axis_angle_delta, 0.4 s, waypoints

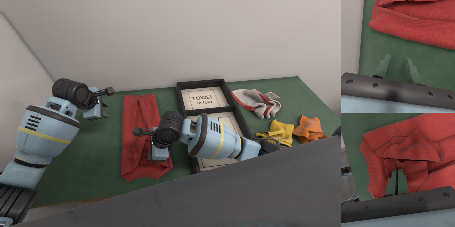R 385 -7 819, 5 37 -93, 99 -14 -1, 2. L 602 137 884, 36 -18 -92, -92 9 -38, 36. Base. Head -15 52. Camera 130 -19 1398, 59 -16 -79, -26 -97 0

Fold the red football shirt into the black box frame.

right position: 0.0 0.1 0.0; rotation: -0.66 0.75 -0.01 0.2; gripper: 0.4
left position: 0.0 0.0 0.0
